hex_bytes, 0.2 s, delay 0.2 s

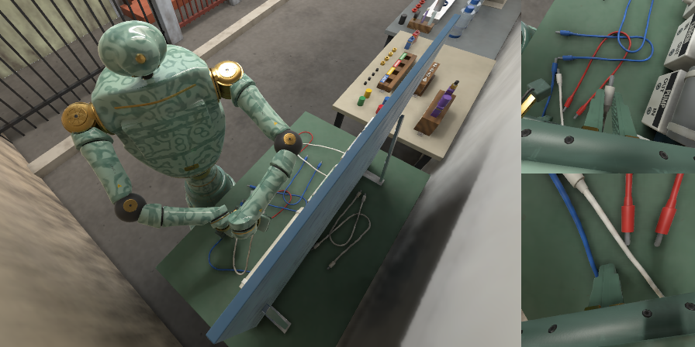R -200 1047 319, 1 100 0, 85 -1 -53, 0. L -48 878 336, 22 87 45, 90 0 -44, 12. Base. Camera 1859, -5 86 51, 100 6 0

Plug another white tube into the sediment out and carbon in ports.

7F97687D2800800800FFF80A802802800800800FFF800800800
